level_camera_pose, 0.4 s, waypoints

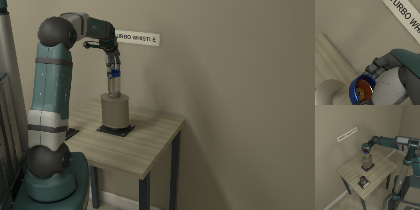R -191 417 1309, 0 100 1, 20 -1 98, 50, tips 13 9 125, 24 73 125, 5 76 125. Base. Camera 1458, 1 40 92, 100 -2 0
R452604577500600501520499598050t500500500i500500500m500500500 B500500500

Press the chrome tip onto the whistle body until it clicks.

R452612577500600501520499598035t506551483i496468489m500480494
